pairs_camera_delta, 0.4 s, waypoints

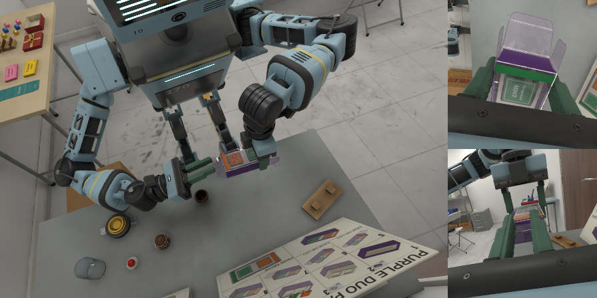R -40 45 652, 90 -41 -12, 28 78 -56, 21. L 97 18 684, 10 53 84, 28 80 -53, 62. Camera 785, -9 -52 -85

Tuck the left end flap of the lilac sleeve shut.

R: position x=+0 y=+1 z=+0 rotation rx=-0.2 ry=-0.4 rz=+0.2 | L: position x=+1 y=+0 z=+0 grip=-8
